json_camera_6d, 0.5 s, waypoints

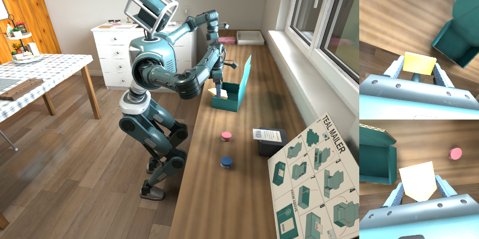R 195 -143 1136, 14 84 52, -8 54 -84, 79. L 230 -439 1432, 21 81 54, -4 56 -83, 74. Base. Camera 694, -4 -83 -56
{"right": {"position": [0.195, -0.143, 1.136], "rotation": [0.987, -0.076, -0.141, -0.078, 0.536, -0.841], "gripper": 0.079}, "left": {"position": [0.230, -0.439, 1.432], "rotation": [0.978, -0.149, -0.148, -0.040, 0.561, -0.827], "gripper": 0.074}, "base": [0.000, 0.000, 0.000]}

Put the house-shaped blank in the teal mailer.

{"right": {"position": [0.194, -0.150, 1.147], "rotation": [0.990, -0.089, -0.111, -0.043, 0.552, -0.832], "gripper": 0.069}, "left": {"position": [0.229, -0.439, 1.431], "rotation": [0.977, -0.149, -0.149, -0.040, 0.560, -0.827], "gripper": 0.064}, "base": [0.000, 0.000, 0.000]}
